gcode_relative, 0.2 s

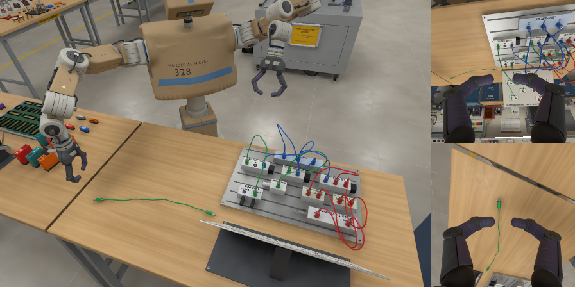R 446 -536 145, 1 1 -100, -95 30 -1, 26, tips 0 -22 130, 0 21 131. L 425 197 305, 36 -30 -88, 64 76 0, 30, tips 0 24 129, 0 -23 130. Base. Camera 1209 -222 871, -71 19 -68, 29 96 -4

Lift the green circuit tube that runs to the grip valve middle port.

T1 G91 G1 X0.0 Y0.0 Z0.0 A0.0 B0.0 C0.0 S25.7
T2 G91 G1 X-0.1 Y0.3 Z0.0 A0.0 B0.0 C0.0 S30.1
M100 (base) -8.6 -17.0 3.1
